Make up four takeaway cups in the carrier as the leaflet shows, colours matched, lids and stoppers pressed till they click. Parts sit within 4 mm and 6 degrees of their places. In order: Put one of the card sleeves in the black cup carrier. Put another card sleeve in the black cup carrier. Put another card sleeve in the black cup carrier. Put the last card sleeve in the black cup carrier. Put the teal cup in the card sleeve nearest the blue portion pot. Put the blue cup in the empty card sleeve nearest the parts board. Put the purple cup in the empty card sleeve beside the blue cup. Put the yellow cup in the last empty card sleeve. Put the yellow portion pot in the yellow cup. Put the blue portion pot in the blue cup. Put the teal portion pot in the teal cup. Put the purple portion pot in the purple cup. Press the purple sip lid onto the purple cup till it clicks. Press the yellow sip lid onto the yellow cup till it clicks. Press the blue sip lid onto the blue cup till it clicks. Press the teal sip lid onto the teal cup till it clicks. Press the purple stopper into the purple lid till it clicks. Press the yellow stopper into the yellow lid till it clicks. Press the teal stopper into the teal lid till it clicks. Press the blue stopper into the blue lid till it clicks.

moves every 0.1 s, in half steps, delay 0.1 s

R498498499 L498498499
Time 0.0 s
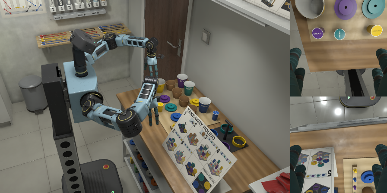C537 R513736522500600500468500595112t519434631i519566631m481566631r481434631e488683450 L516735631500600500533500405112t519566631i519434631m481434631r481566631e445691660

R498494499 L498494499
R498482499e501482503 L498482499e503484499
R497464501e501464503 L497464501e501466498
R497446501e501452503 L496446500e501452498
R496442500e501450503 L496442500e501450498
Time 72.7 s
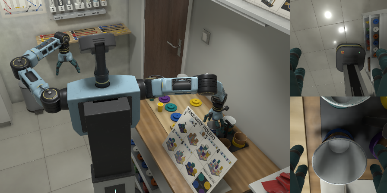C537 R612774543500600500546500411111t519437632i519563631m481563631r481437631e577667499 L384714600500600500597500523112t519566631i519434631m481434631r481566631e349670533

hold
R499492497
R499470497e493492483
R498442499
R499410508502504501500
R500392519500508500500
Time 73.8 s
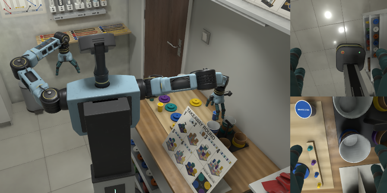C537 R613752556500600499527499404112t519436631i519564631m481564631r481436631e575660499 L384714600500600500597500523112t519566631i519434631m481434631r481566631e349670533

R503518580503548499500e520536562
R502522577501548498500
R504524578501548498500
R505524580501548498500
R505526582501546498500
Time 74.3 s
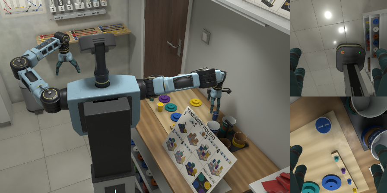C537 R615757574499600499491499400112t519436631i519564631m481564631r481436631e579667513 L384714600500600500597500523112t519566631i519434631m481434631r481566631e349670533

R506526585501546498500
R505526587503544499500
R504524578503536499500
R503520565501526498500
R501512539501516498500
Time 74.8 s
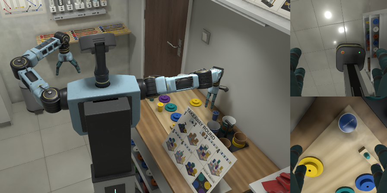C537 R616762592499600500460499408112t519436631i519564631m481564631r481436631e579679529 L384714601500600500597500523112t519566631i519434631m481434631r481566631e349670533

R500504519
hold
hold
hold
hold
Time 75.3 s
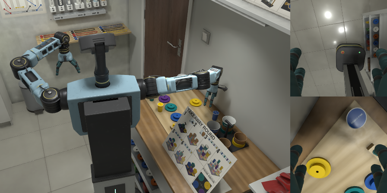C537 R616764596500600500456500410112t519436631i519564631m481564631r481436631e578684534 L384714600500600500597500524112t519566631i519434631m481434631r481566631e349670533

B504501500
B511502500
B520504500
B528505500
B536507500
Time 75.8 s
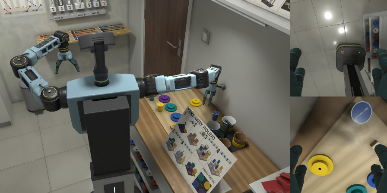C537 R613764602500600500456500410112t519436631i519564631m481564631r481436631e575684541 L382714607500600500597500523112t519566631i519434631m481434631r481566631e346670540

B542508500
B547509499
R499498497 B552510499
B556511500
B559512500
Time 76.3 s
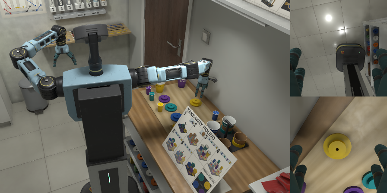C537 R604764623500600500456500410112t519436631i519564631m481564631r481436631e567684558 L372714628500600500597500523112t519566631i519434631m481434631r481566631e338670558

B560512500
B560512500
B559511500
B556511500
B553510500
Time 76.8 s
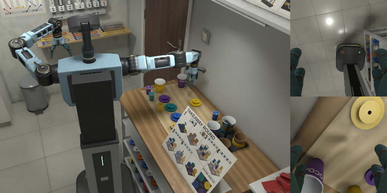C537 R590764655500600500456500410112t519436631i519564631m481564631r481436631e552684592 L358714659500600500597500523112t519566631i519434631m481434631r481566631e322670592

B548509500
B543508499
B536507499
B529506500
B520504500
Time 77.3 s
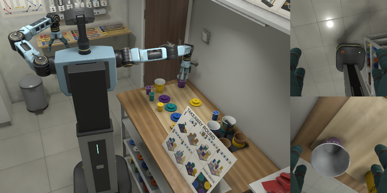C537 R582764673500600500456500410112t519436631i519564631m481564631r481436631e544684609 L350714678500600500597500523112t519566631i519434631m481434631r481566631e314670609

B512502500
hold
hold
hold
hold
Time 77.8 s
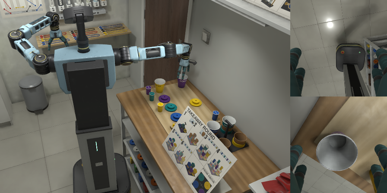C537 R580764676500600500456500410112t519436631i519564631m481564631r481436631e542684614 L348714681500600500597500523112t519566631i519434631m481434631r481566631e312670614

hold
hold
hold
hold
R498522499t500503500i500497500m500497500r500502500
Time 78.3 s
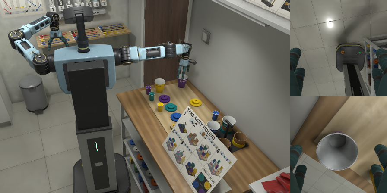C537 R580764677500600500456500410112t519436631i519564631m481564631r481436631e542684615 L348714682500600500597500523112t519566631i519434631m481434631r481566631e312670614

R494544504t500512500i500487500m500487500r500512500
R494554504t500512500
R497544503t500512500i500488500m500488500r500511500
R499524497t500512500i500489500m500488500r500511500
Rt500512500i500488500m500488500r500511500
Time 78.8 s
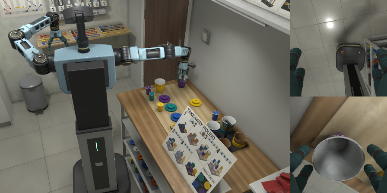C537 R579772678499600500456499410084t519450631i519550631m481550631r481448631e541688618 L348714682500600500597500523112t519566631i519434631m481434631r481566631e312670614

Rt500511500i500488500m500488500r500511500
R499498497t500505500i500490500m500495500r500511500
Rt500499500i500500499m500501500r500504500
Rt500501500i500499500m500498500r500500499
R499494497r500499500
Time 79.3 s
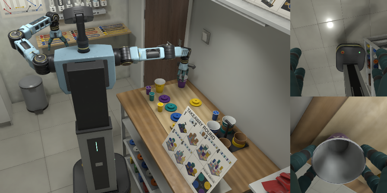C537 R579773678500600500456500410066t519459631i519541631m481542631r481459632e540689618 L348714682500600500597500523112t519566631i519434631m481434631r481566631e312670614

R498474495
R500448487500502500500r500501500
R507430462500508500500r500501500
R515424433500516500500m500499500
R521434404500524500500
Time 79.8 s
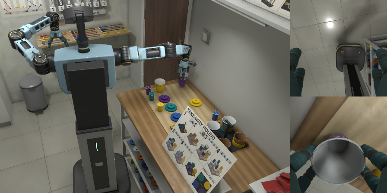C537 R581763673500600500452500412065t519459631i519541631m481541631r481458631e542681612 L348714682500600500597500523112t519566631i519434631m481434631r481566631e312670614

R526448384502532501500
R529460375499538502500e498434423
R531464371499542502500e493444423
R530466373499544502500
R531466375499546502500
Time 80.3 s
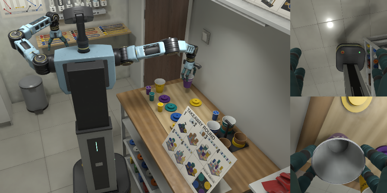C537 R587754648501600500431501428065t519460631i519541631m481541631r481458631e542666594 L348714682500600500597500523112t519566631i519434631m481434631r481566631e312670614

R530466379499546502500
R529466383499546502500
R526468384500544500500
R528468385498546499500
R528468385498546499500
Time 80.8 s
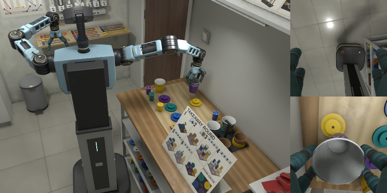C537 R593748625500600501412501452065t519460631i519541631m481541631r481458631e539659584 L348714682500600500597500523112t519566631i519434631m481434631r481566631e312670615

R528468385497546501500e482488455
R527466380499544502500
R529466377500544500500
R529466375500544500500
R529466375498542499500
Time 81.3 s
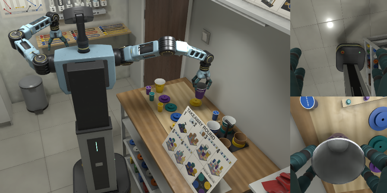C537 R600740597500600501401500488065t519460631i519541631m481541631r481458631e534656572 L348714682500600500597500523112t519566631i519434631m481434631r481566631e312670615

R531466377497538501500
R528468385498532499500
R524472402500526500500
R515478427500518500500
R507486456
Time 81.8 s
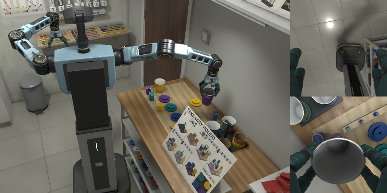C537 R606734575500600501401500511065t519460631i519541631m481541631r481458631e533658567 L348714682500600500597500523112t519566631i519434631m481434631r481566631e312670615

R503494480498504499500
hold
hold
hold
B499500500
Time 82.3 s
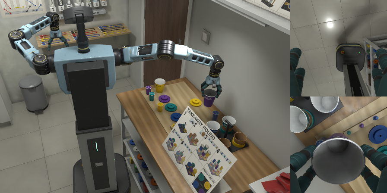C537 R606734572500600500401500513065t519460631i519541631m481541631r481458631e533658567 L348714682500600500597500523112t519566631i519434631m481434631r481566631e312670615

B493499500
B482499500
B468498500
B455497500
B445496500
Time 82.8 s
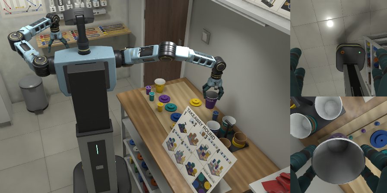C537 R609733562500600500401500513065t519460631i519541631m481541631r481458631e536659555 L351715671500600499597500523112t519566631i519434631m481434631r481566631e316670603

B439496500
B436496499
B436495499
B439495500
B445496500
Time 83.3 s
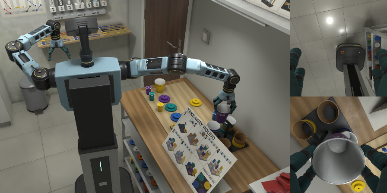C537 R620734530500600500401500513065t519460631i519541631m481541631r481458631e546658525 L362714639500600500597500523112t519566631i519434631m481434631r481566631e326670572

B454497500
B465498500
B479499500
hold
hold
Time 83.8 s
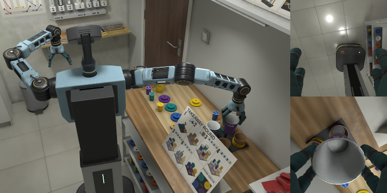C537 R625734513500600501401500513065t519460631i519541631m481541631r481458631e550658510 L366713623500600500597500523112t519566631i519434631m481434631r481566631e330670558

R495498507
hold
hold
hold
hold
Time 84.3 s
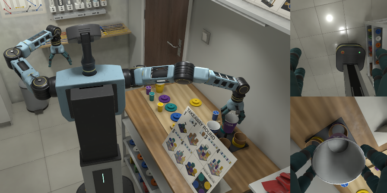C537 R624734515500600500401500513065t519460631i519541631m481541631r481458631e550658510 L366714624500600500597500523112t519566631i519434631m481434631r481566631e330670558

hold
R497522501
R498548499
R498580499500498500500
R501594498
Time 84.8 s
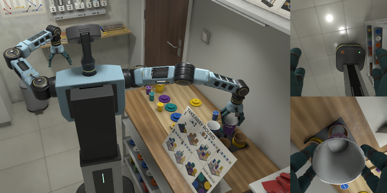C537 R624741515500600500401500513065t519460631i519541631m481541631r481458631e552661510 L366714625500600500597500523112t519566631i519434631m481434631r481566631e330670558

R500588500
R500568500500498500500
R498538499
R496516499
hold
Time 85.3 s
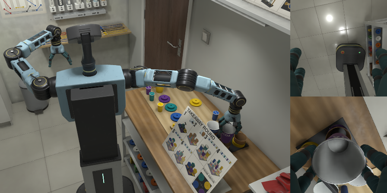C537 R624754515499600500401499512065t519460631i519541631m481541631r481458631e554668510 L366714625500600500597500523112t519566631i519434631m481434631r481566631e330670558

hold
hold
R499516497
R499534497
R499556497501500498500
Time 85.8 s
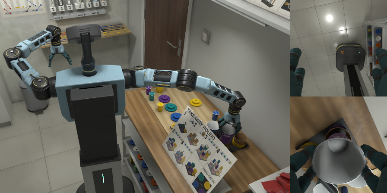C537 R624757515499600500401499512065t519460631i519541631m481541631r481458631e555670511 L366714625500600500597500523112t519566631i519434631m481434631r481566631e330670558

R501566498
R498570499
R500564500
R499550497
R499536497498500499500
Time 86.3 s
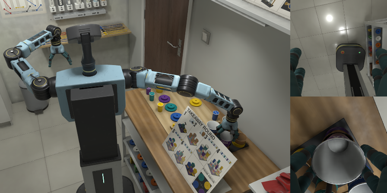C537 R624771515500600501401500512065t519460631i519541631m481541631r481458631e557679512 L366714625500600500597500523112t519566631i519434631m481434631r481566631e330670558

R499520497
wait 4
Rt500501500i500499500
Rt500499500i500501500m500501500r500499500
Rt500496500i500504500m500504500r500496500
Rt500494500i500506500m500506500r500494500
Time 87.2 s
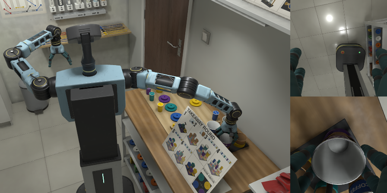C537 R624773515500600500401500512066t519459631i519541631m481541631r481458631e557681513 L366714625500600500597500523112t519566631i519434631m481434631r481566631e330670558

Rt500484500i500516500m500516500r500484500
Rt500482500i500520500m500520500r500481500
Rt500484500
hold
hold
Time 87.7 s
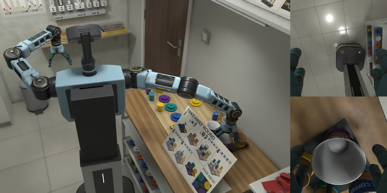C537 R624774515500600500401500512108t519437632i519562631m481562631r481438631e557681513 L366714625500600500597500523112t519566631i519434631m481434631r481566631e330670558

hold
Rm500501500
R499492497
R499470497
R497442497
R496408499
R492384506
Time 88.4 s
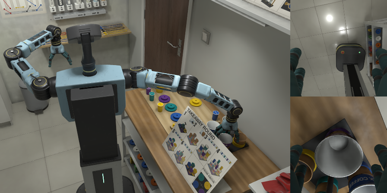C537 R624768515500600499401500512112t519436632i519564631m481564631r481436631e557678512 L366714625500600500597500523112t519566631i519434631m481434631r481566631e330670558

R476386532502494501500e472412488
R457404561502490501500e468410493
R441440590502484501500e471422503
R433472608502480501500e478436514
R425494616501476503500e486452521
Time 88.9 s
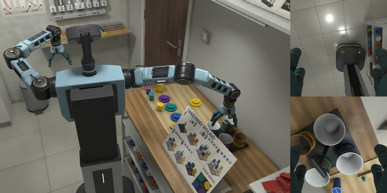C537 R617748526501600499400501505112t519436632i519564631m481564631r481436631e551659511 L366714624500600500597500523112t519566631i519434631m481434631r481566631e330670558

R424502620501474503500
R422506619501472503500
R422508619502472501500
R422510619504470501500
R422510619503470503500
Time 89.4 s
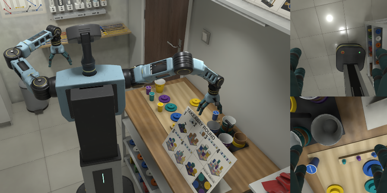C537 R602749552501600499401501486112t519436632i519564631m481564631r481436631e549650517 L366714625500600500597500523112t519566631i519434631m481434631r481566631e330670558

R423510617501468503500e511498542
R423510617501466503500
R423510617502466501500
R423510617502466501500
R423510617502466501500
